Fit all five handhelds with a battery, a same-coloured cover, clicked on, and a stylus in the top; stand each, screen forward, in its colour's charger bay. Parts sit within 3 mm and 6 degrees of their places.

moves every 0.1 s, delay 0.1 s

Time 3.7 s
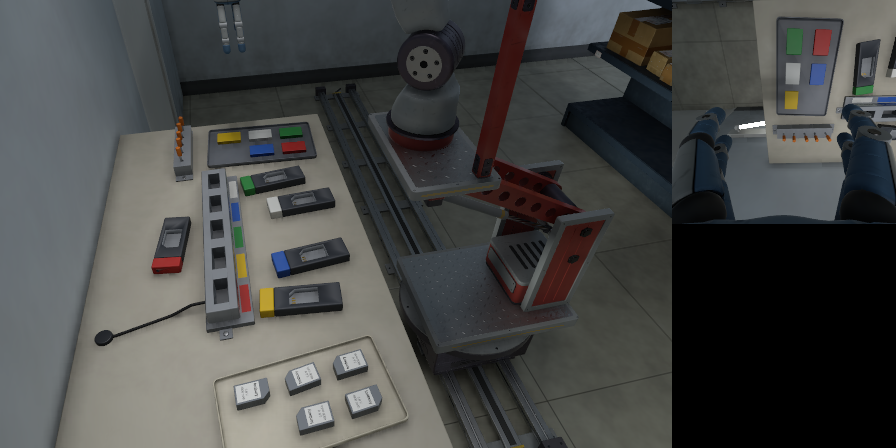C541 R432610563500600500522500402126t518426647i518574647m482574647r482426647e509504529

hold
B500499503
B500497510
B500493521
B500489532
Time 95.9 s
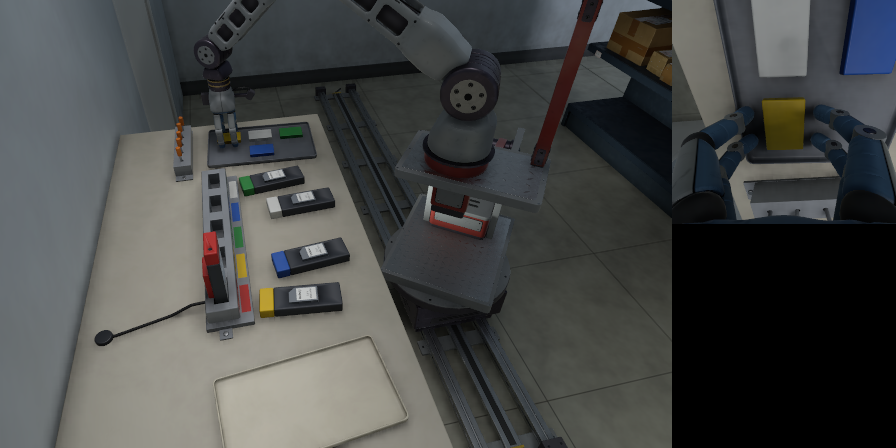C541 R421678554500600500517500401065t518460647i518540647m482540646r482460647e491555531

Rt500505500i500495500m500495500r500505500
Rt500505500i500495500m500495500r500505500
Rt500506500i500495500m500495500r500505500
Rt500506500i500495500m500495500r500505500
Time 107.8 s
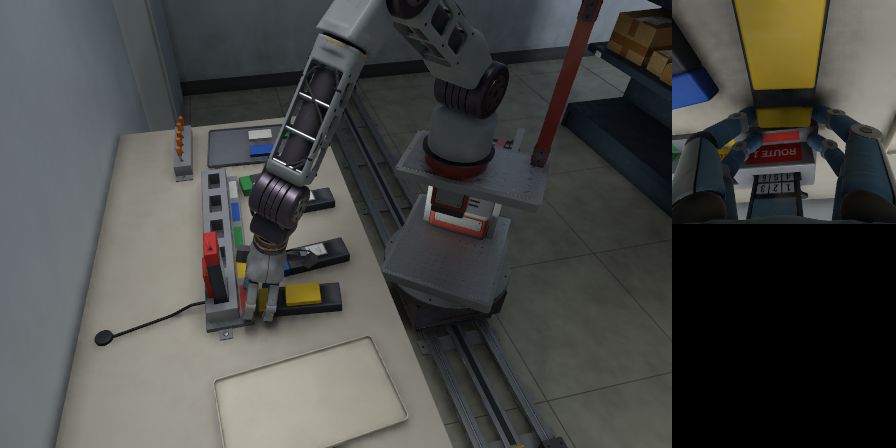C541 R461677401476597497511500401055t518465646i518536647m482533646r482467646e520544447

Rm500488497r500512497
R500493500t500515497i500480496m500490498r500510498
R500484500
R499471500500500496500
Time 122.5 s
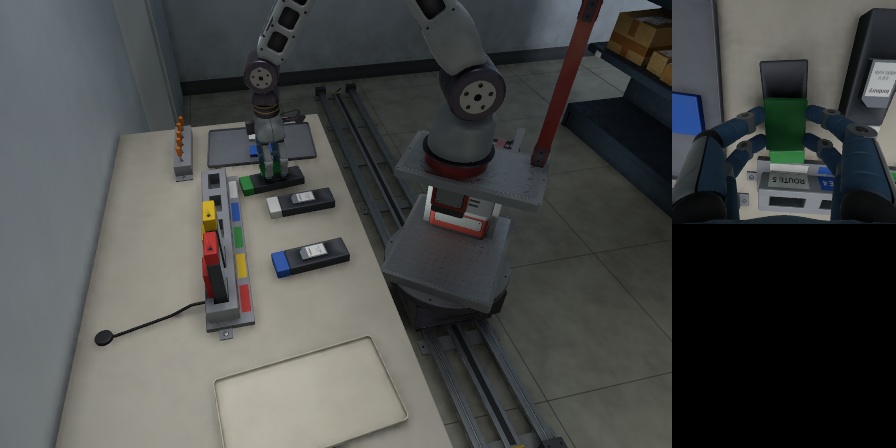C541 R459669502500600501534501406041t518474646i518531646m482529646r482472646e513528503

hold
hold
hold
R500502501500497501500
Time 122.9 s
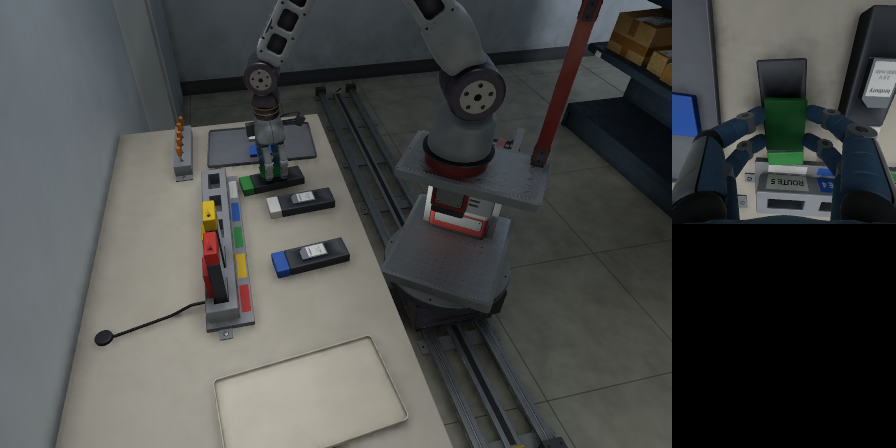C541 R459670502500600500534500406041t518474646i518531646m482529646r482472646e512529503

R500505502500495501500
R500507501500496500500
R499507500
R499506500
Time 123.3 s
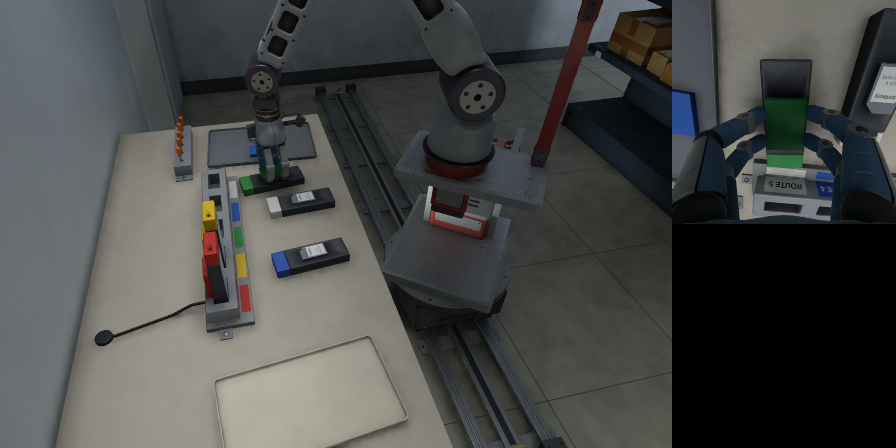C541 R459672502500600500538500408041t518474646i518531646m482529646r482472646e511529503

hold
hold
R500501500
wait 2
R500500500t500509498i500486497m500486497r500513497
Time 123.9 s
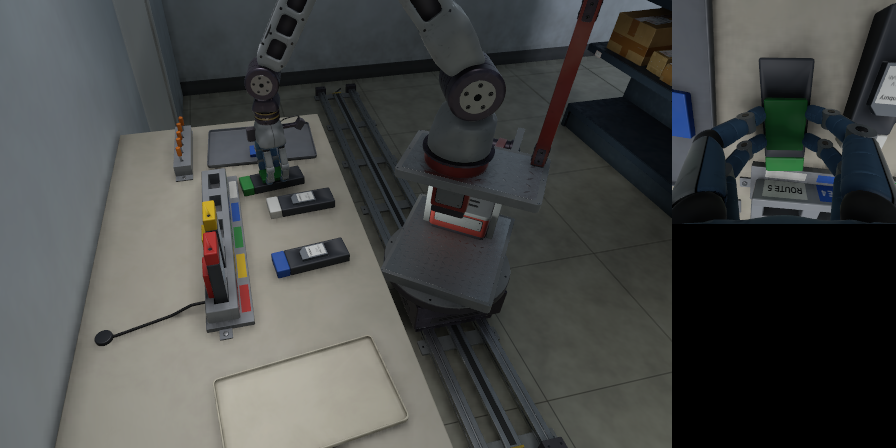C541 R459673502500600500538500408041t518474646i518531646m482529646r482472646e510530503

R500500501t500499500i500499500m500499500r500501500
R500500501i500501500m500501500r500499500
hold
R500500500t500499500i500501500r500499500
R500499500m500500499
R500493499t500497500i500502500m500502500r500497500
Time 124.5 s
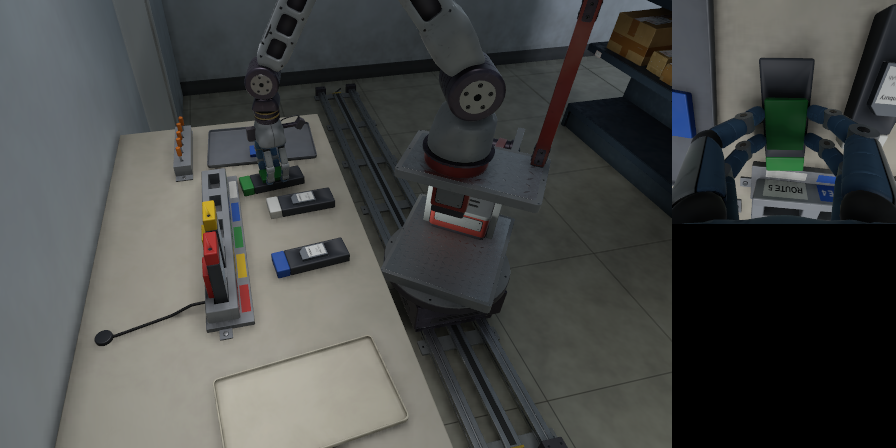C541 R459673502500600500538500408046t518472646i518533646m482531646r482470646e510530503

R501487499i500502500m500503500
R501489499i500501500m500502500r500498500
Rt500498500m500501500
Rt500498500i500499500
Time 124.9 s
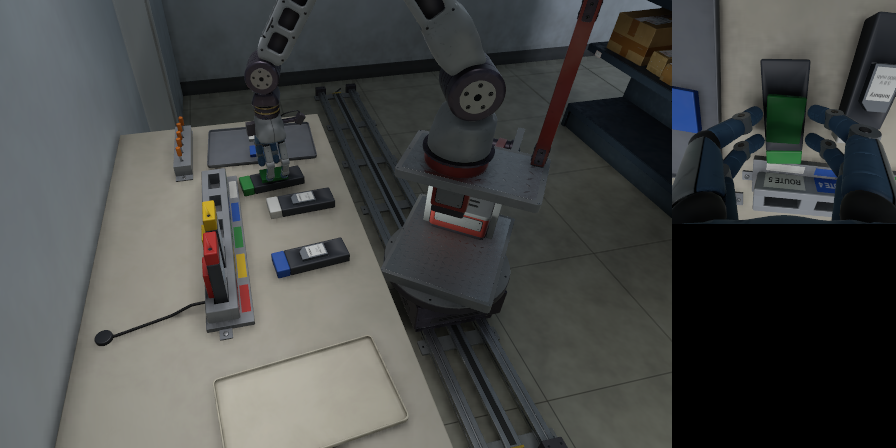C541 R459669502500600500538500408050t518469646i518535646m482534646r482467646e513528503

hold
Rt500502500m500499500r500501500
Rt500505500i500495500m500495500r500505500
Rt500509500i500492500m500492500r500508500
Rt500510500i500489500m500490500r500510500
